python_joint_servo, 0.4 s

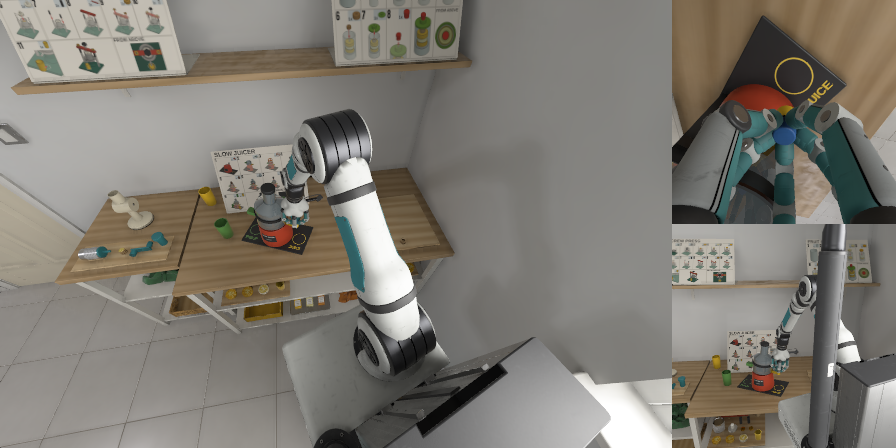R joints -1 38 102 8 34 -126, 629 30 901, 13 8 -99, -51 86 0, 14, tips 0 -16 146, 16 -5 146, 9 12 146, -8 12 145, -13 -5 145. Torso joints 707. Base. Camera 6 152 1648, 56 -28 -78, -45 -89 0
arm.servo_j([-0.019, 0.656, 1.776, 0.140, 0.586, -2.196])
arm.gripper.move(0.014)
arm.move_thumb(0.000, -0.016, 0.146)
arm.move_index(0.016, -0.005, 0.146)
arm.move_middle(0.009, 0.012, 0.146)
arm.move_ring(-0.008, 0.012, 0.145)
arm.move_little(-0.013, -0.005, 0.145)
torso.move(0.707)
base.move(0.000, 0.000, 0.000)

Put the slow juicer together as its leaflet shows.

arm.servo_j([-0.021, 0.655, 1.775, 0.137, 0.591, -2.193])
arm.gripper.move(0.000)
arm.move_thumb(0.000, -0.001, 0.138)
arm.move_index(-0.007, 0.002, 0.132)
arm.move_middle(-0.005, -0.007, 0.132)
arm.move_ring(0.004, -0.006, 0.132)
arm.move_little(0.006, 0.001, 0.132)
